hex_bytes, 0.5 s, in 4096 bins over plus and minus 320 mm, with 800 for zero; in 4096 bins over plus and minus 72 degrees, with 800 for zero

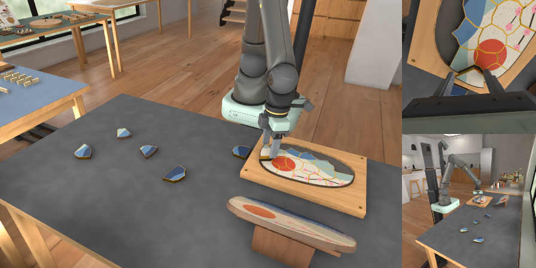R 219 504 683, -1 100 0, 10 0 -100, 63. Base. Camera 1339, 1 56 83, 100 -1 0

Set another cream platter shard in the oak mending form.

80980D84380080080084B800800800
